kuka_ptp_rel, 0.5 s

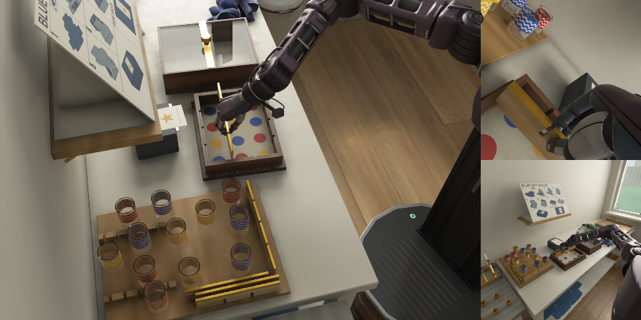R joints 91 69 -114 90 45 -41 63, 548 -420 80, 8 -12 -99, 96 -27 11, 0, tips 13 35 104, 18 49 104, 4 48 107, -8 34 56, -18 33 50. Torso joints 630. Base. Camera 981 358 1102, -32 -53 -79, -86 51 0

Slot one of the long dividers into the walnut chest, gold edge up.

PTP_REL {A1 -3.39, A2 -0.74, A3 0.30, A4 -1.80, A5 -2.62, A6 2.85, A7 2.87}
GRIP(0.0)
